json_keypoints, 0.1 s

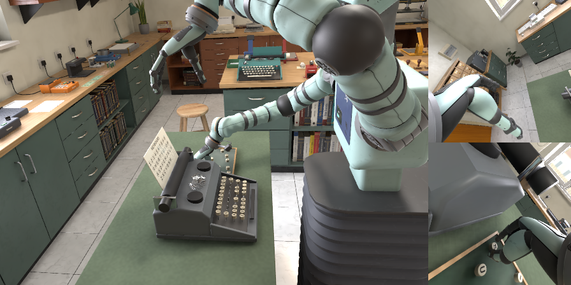R 539 -237 26, 0 0 -100, 94 34 0, 11, tips 12 23 104, 13 56 105, 5 37 62. L 469 240 544, 0 0 -100, -87 -50 0, 81, tips 13 10 103, 18 -89 104, 3 -90 105. Base. Camera 306 888 746, 14 -88 -46, -99 -12 -7
{"right": {"points": [539.4, -237.1, 145.7, 524.7, -242.3, 25.7, 553.4, -231.8, 25.6], "thumb": [12.2, 23.1, 104.4], "index": [13.3, 55.7, 105.2], "middle": [5.1, 36.9, 62.1]}, "left": {"points": [469.4, 239.7, 664.5, 425.6, 214.4, 544.6, 512.6, 264.8, 544.4], "thumb": [12.7, 10.3, 103.3], "index": [17.8, -89.0, 104.3], "middle": [3.4, -89.5, 105.2]}, "base": [0.0, 0.0, 0.000]}

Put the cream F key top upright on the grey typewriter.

{"right": {"points": [539.4, -237.4, 142.7, 524.8, -242.5, 22.7, 553.5, -232.0, 22.7], "thumb": [12.4, 23.0, 104.4], "index": [13.1, 56.3, 105.2], "middle": [5.1, 37.0, 62.2]}, "left": {"points": [469.4, 239.6, 664.5, 425.5, 214.4, 544.6, 512.6, 264.9, 544.4]}, "base": [0.1, 0.1, 0.000]}
